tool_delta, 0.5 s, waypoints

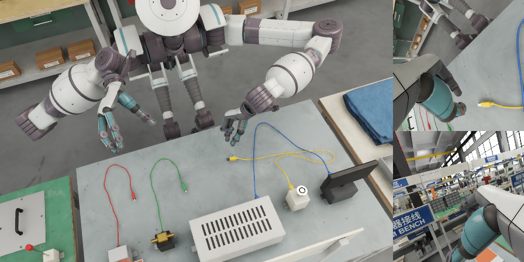R -231 730 474, 60 50 -63, -51 -37 -78, 119, tips 21 -14 152, 30 130 154, 6 130 155. L 57 1113 669, -26 79 -56, 55 -35 -76, 6, tips 21 -39 153, 24 -77 155, 9 -55 93. Camera 1214, -6 84 54, 100 8 0

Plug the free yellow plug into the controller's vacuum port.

R499501501500500500500t500500500 L516519539564490515499t500500500i500500500m499500500
